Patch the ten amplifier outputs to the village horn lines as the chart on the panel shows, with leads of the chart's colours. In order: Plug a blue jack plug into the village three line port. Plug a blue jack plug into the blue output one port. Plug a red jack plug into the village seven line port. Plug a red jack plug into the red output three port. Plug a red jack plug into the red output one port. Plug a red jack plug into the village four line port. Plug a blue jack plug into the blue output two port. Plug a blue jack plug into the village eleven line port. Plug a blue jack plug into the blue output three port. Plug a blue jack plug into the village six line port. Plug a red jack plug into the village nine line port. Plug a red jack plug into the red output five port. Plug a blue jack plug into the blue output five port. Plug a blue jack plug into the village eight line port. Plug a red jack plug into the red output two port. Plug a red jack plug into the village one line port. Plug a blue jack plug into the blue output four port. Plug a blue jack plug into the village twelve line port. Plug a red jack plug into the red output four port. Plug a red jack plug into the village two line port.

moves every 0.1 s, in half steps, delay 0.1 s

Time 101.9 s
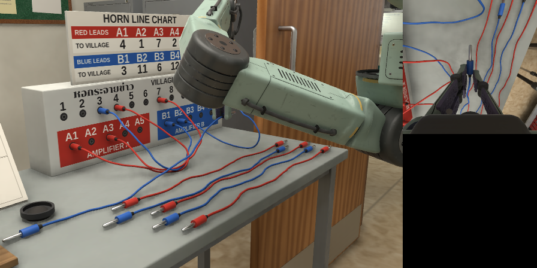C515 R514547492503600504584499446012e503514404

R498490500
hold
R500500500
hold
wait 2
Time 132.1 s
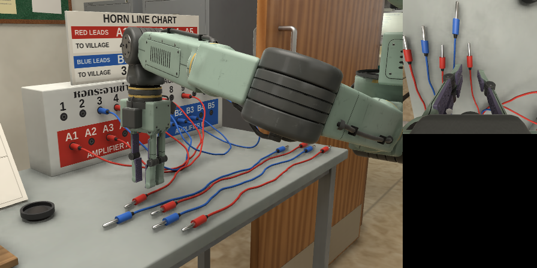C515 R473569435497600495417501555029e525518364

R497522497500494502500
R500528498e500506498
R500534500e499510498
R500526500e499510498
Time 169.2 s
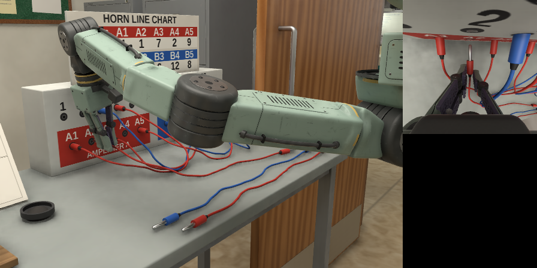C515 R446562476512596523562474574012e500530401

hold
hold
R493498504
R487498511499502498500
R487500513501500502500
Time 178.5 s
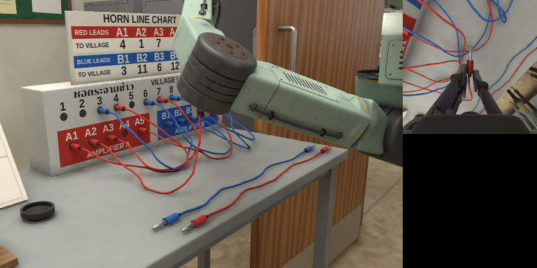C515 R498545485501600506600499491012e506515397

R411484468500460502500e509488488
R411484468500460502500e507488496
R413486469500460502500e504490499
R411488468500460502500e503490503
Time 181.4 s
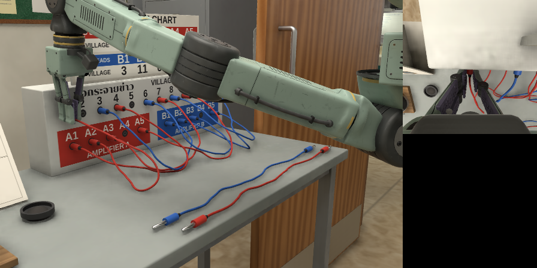C515 R428544470493600506564500577012e501514415

hold
hold
R497500505
R502500500503500505510
hold
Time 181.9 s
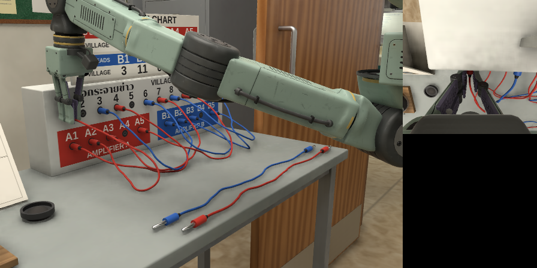C515 R428544470492599507564500577012e501514415

R502500500
hold
R503496497
R514480493500502500500
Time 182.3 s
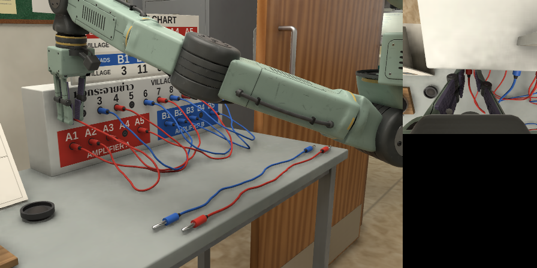C515 R428544470490599508564500577022e501514413

R531464491500506500516e511476478
R564464501500516500500e516476459
R591480516499526498500e517488448
R606496528499534498500e514498450
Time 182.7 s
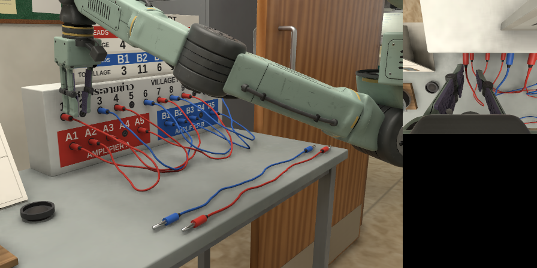C515 R435539469490599508567500574030e504511408

R609502533499536498500e512502458
R611508533499536498500e511504464
R609510533499536498500e507506473
R607514532499536496500e502510482
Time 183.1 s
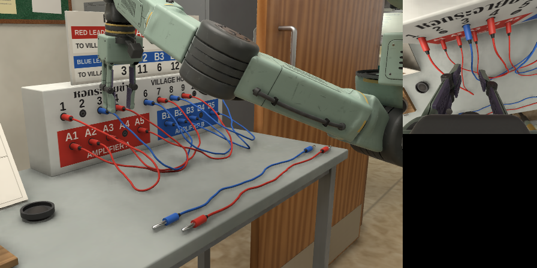C515 R454539475492599509582501558038e507510398

R609516533499536496500e501510488
R609518533499536496500e498510493
R611520533499536498500e496510499
R607520532499536498500e494508507
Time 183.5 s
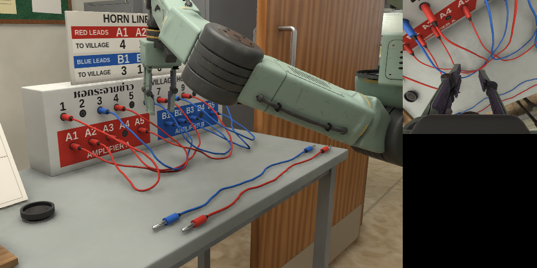C515 R480542482496599509595501533038e507512395

R609522533499536498500e492508515
R609522533499536498500e489508522
R609524533499536498500e487508528
R607524532499536498500e487504536
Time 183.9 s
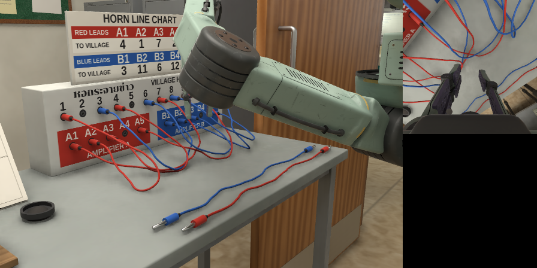C515 R499546488498600509599501511038e506513397

R609524535499536498500e485504544
R609524535499536498500e485500552
R607524532499536498500e486500556
R607524532498534500500e488496565
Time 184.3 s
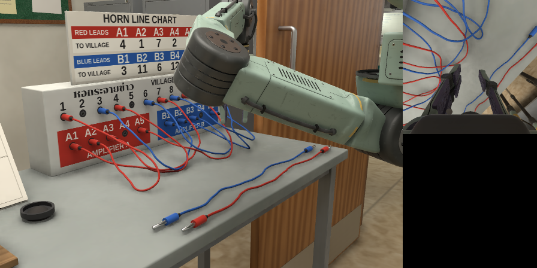C515 R524551495501600507598501483038e503513406

R607524532500534500500e490498574
R607526532498534500500e495492581
R607528532499536498500e500492586
R604528531499534498500e505490590
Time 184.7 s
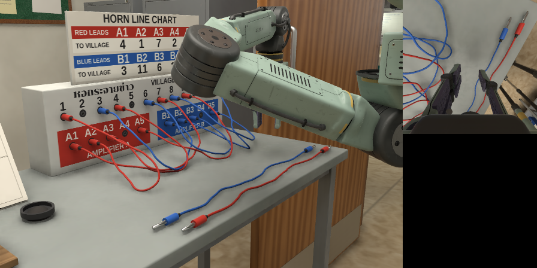C515 R546557502502600506591501459038e502512421

R602528531500534498500
R585530525500528500500e506510588
R564532517500520500500e500536578
R536530511500512498500e497540553
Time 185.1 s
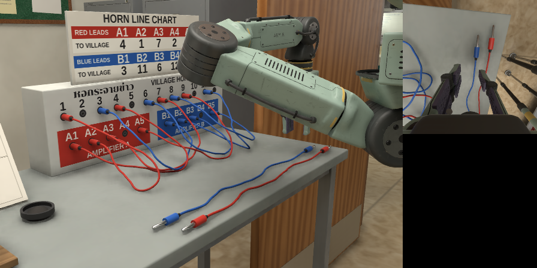C515 R566562508503600504580500439038e503511439

R517524506
R504514501
hold
hold
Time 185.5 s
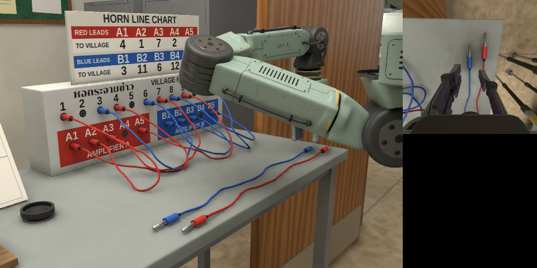C515 R571567509504600504576500435038e502516446

hold
R500514502500500500484
R500532502
R500542502
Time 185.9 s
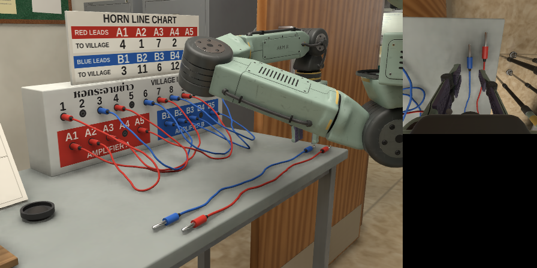C515 R571568509504600504576500435038e502517446

R500540500
R500524500
R500510500
hold
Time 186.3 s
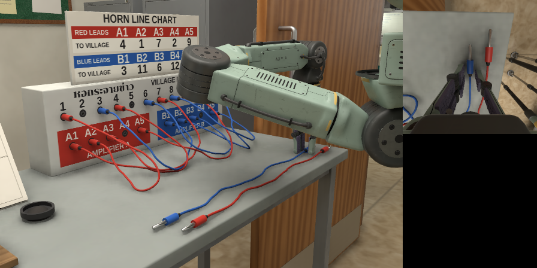C515 R571576510504600504576500435022e501520447

R500500498500500500478
R500500500
hold
hold
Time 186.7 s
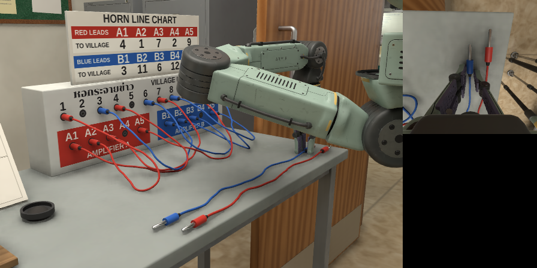C515 R571576510504600504576500435014e501520447

hold
hold
hold
hold
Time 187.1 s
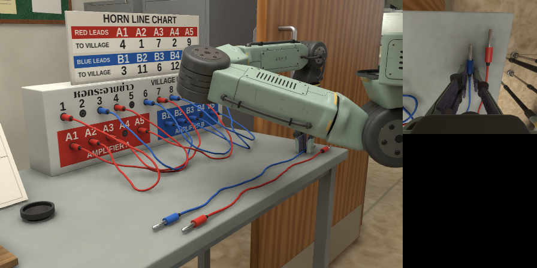C515 R571576510504600504576500435013e501520447

hold
hold
R495474497500498500500
R486450497500494500500e502476482
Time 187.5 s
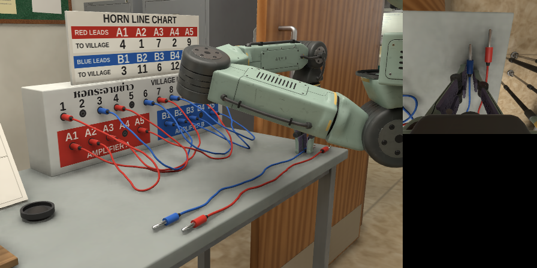C515 R571576510504600504576500435012e501520447

R469436509499480498500e504470476
R456440522495468495500e503476478
R449448531494462492500e502482482
R449452533496462491500e504482484
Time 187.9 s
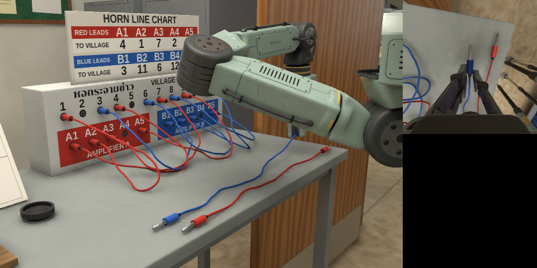C515 R564564512506600503586496448012e502516443

R447454532496460491500
R447460532498460493500
R449464533498460493500
R449466533498460491500
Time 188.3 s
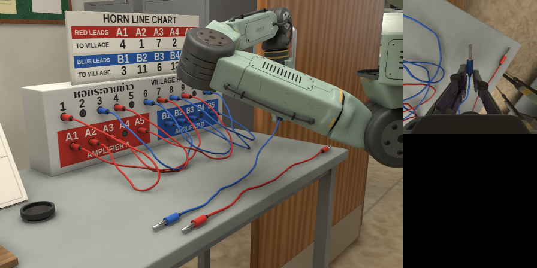C515 R554555518511599502595490471012e502513440

R451468533500460492500e504486493
R449470533500460492500e506484493
R449470533500460492500e505486495
R447472532502460492500e503492497
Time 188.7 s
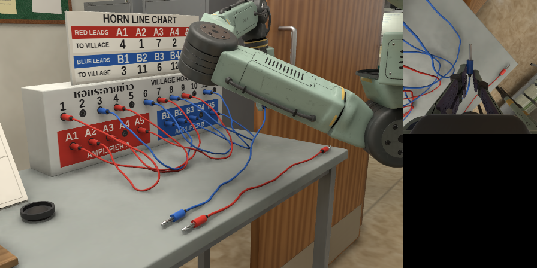C515 R544549525516599505599484499012e503510439

R448474535502460492500e502492499
R446476534502460490500
R449480533504462491500e496514509
R449482533504460493500e494522509
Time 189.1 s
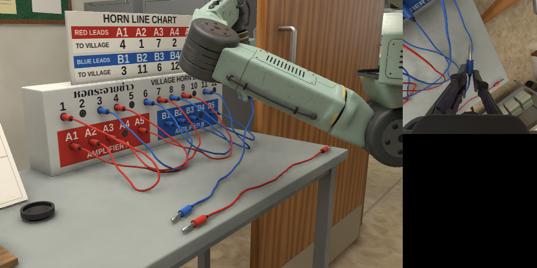C515 R533543531520597511594477527012e504509439

R448486535504460493500e496514507
R448488535506460493500e500502502
R446494534506460493500e500498498
R446500534506460493500
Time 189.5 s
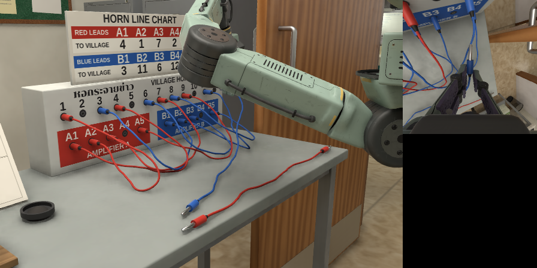C515 R522540538522596520581471551012e503511441

R450516537508462494500
R460534538507464496500
R479558536505476497500
R499578537e493528513
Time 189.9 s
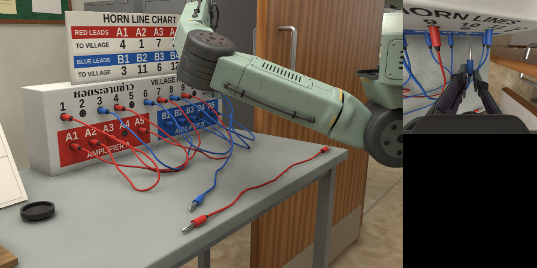C515 R511544547519593530561465571012e502513442

R511580531
R514570526
R510552519
R505534512
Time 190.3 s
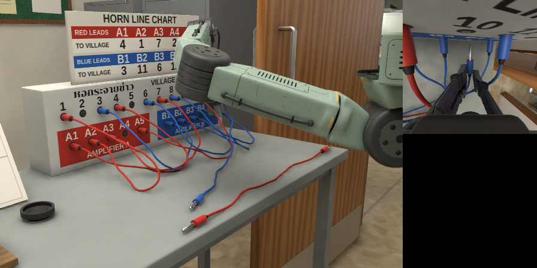C515 R513558552519593531560464572012e501520445

R503514505
R501504502
hold
R500500500
hold
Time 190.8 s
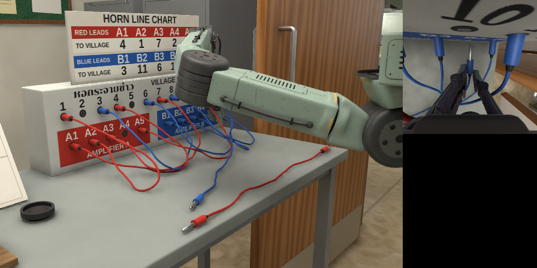C515 R514563554519593531560464571012e500522446

R498500500
R492498506500498500500
R485498511
R485500511501496502500
R487502509506494508500
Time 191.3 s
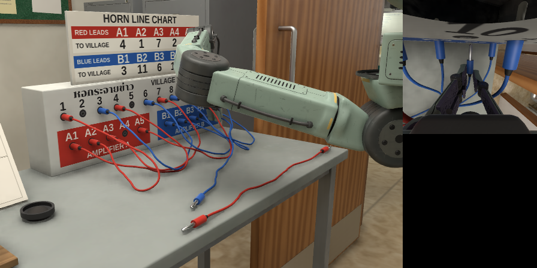C515 R513562555519593531560464572012e500522447

R492502508513492515500e499484477
R492500508516490520500
R487500511515492516500
R479496518510496511500
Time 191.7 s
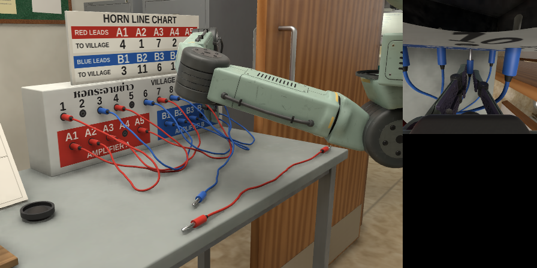C515 R510563557509592538559465573012e500520444

R472498524507498506500
R474500524
R474500521505498503500
R487500511503498503500
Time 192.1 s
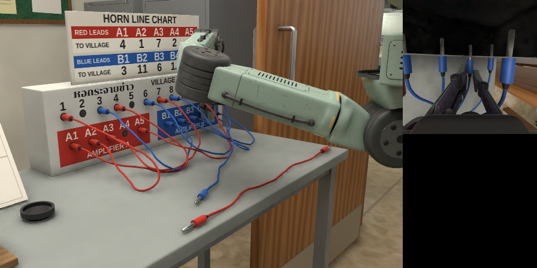C515 R507563560505591541559464572012e501521445

hold
hold
R495500503
R500500500503498503510
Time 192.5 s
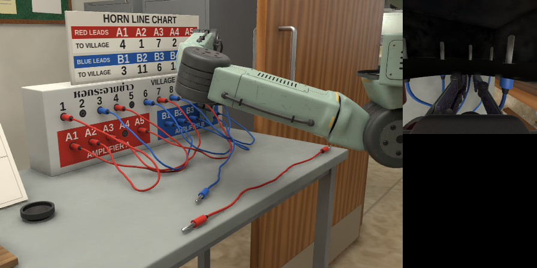C515 R507563560504591541559464572012e501521445

R500500498
hold
hold
R500496498
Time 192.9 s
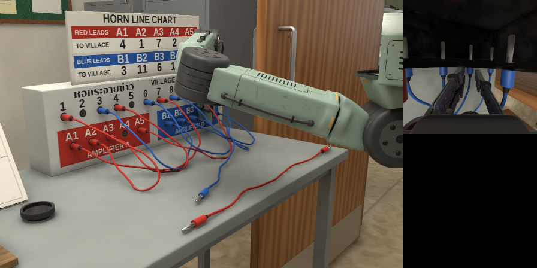C515 R507563560503591542559464573023e500521444

R498476491e502484490
R495450480e504474484
R493428471e507464479
R492420463e509462473
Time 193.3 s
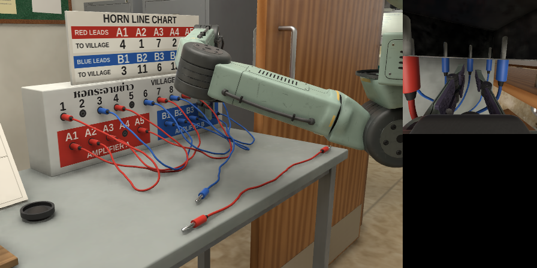C515 R506558558503590543559464572022e501518443

R498420448498492500500e505472464
R507430430496484501516e498488456
R515450411494472501500e493502445
R520468402492466500500e497498437
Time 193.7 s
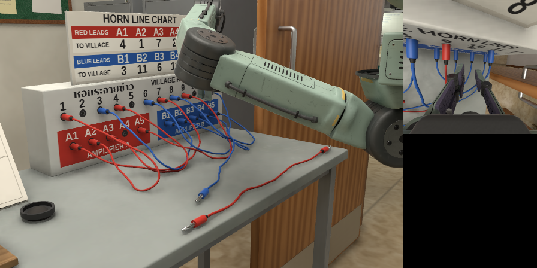C515 R506542547500591542555465576024e502512435

R519480398490460500500e496506439
R516486399490460500500
R510494406488460497500
R506498409488458497500
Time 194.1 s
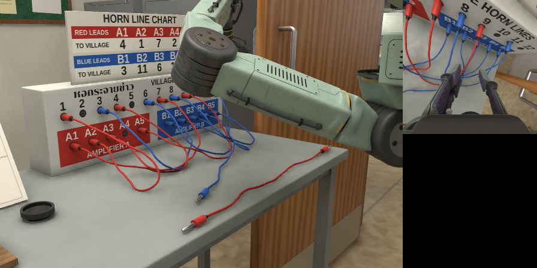C515 R510537530491593537537469588038e501513422

R500502414489460495500
R497508419491460496500
R493512420491460496500e520482443
R492514424491460496500e521482446
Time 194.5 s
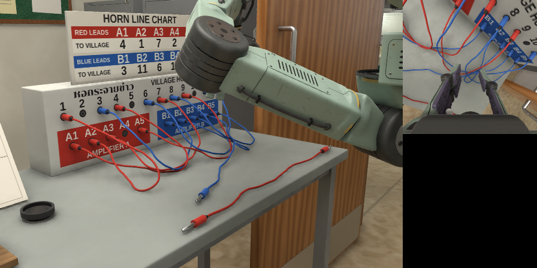C515 R510537509483595526506475597038e504509409

R487516425491460494500e520488449
R486518429491460494500e520492451
R486520431491460494500
R486520429491460494500
